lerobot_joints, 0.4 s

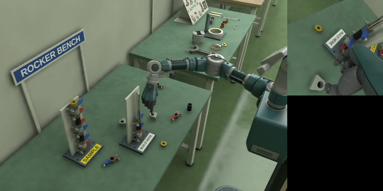R joints 91 21 -90 59 119 -80 -69, 615 -16 843, 1 -11 -99, -25 96 -11, 29, tips 15 17 124, 15 77 125, 6 44 74, -10 40 66, -21 39 59. Torso joints 542. Base. Camera 96 978 1825, 39 -67 -63, -87 -50 0
{"j1.pos": 90.6, "j2.pos": 21.1, "j3.pos": -89.6, "j4.pos": 58.9, "j5.pos": 118.6, "j6.pos": -79.8, "j7.pos": -68.6, "grip.pos": 30, "thumb_x.pos": 15.5, "thumb_y.pos": 16.5, "thumb_z.pos": 124.4, "index_x.pos": 15.2, "index_y.pos": 76.9, "index_z.pos": 125.5, "middle_x.pos": 5.8, "middle_y.pos": 43.7, "middle_z.pos": 74.4, "ring_x.pos": -9.8, "ring_y.pos": 40.0, "ring_z.pos": 65.7, "little_x.pos": -21.5, "little_y.pos": 39.0, "little_z.pos": 59.3, "t1.pos": 542.4, "forward.pos": 0.0, "left.pos": 0.0, "turn_left.pos": 0.0}

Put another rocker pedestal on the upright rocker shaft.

{"j1.pos": 87.8, "j2.pos": 19.7, "j3.pos": -90.8, "j4.pos": 51.9, "j5.pos": 118.4, "j6.pos": -81.3, "j7.pos": -80.8, "grip.pos": 30, "thumb_x.pos": 15.5, "thumb_y.pos": 17.0, "thumb_z.pos": 124.4, "index_x.pos": 15.6, "index_y.pos": 76.8, "index_z.pos": 125.0, "middle_x.pos": 5.8, "middle_y.pos": 43.9, "middle_z.pos": 73.8, "ring_x.pos": -9.8, "ring_y.pos": 39.9, "ring_z.pos": 65.7, "little_x.pos": -21.3, "little_y.pos": 39.1, "little_z.pos": 58.9, "t1.pos": 543.0, "forward.pos": 0.0, "left.pos": 0.0, "turn_left.pos": 0.0}
